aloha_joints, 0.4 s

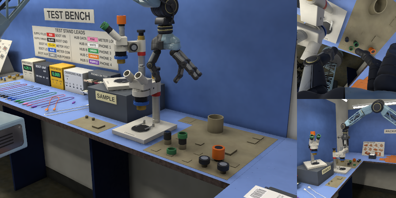R joints -9 46 -28 77 21 61 54, 851 -107 272, 1 -3 -100, 26 -96 3, 52, tips 0 -39 176, 30 124 158, 0 37 178, -30 124 157. Torso joints 624. Base. Camera -323 -855 599, 78 56 -29, 58 -82 -2
[-0.165, 0.811, -0.487, 1.342, 0.363, 1.064, 0.943, 0.34, 0.000, -0.039, 0.176, 0.030, 0.124, 0.158, 0.000, 0.037, 0.178, -0.030, 0.124, 0.157, 0.624, 0.000, 0.000, 0.000]

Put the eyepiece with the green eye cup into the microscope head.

[-0.041, 0.863, -0.396, 1.448, 0.352, 0.872, 0.632, 0.35, 0.000, -0.040, 0.176, 0.030, 0.124, 0.158, 0.000, 0.037, 0.178, -0.030, 0.124, 0.158, 0.624, 0.000, 0.000, 0.000]
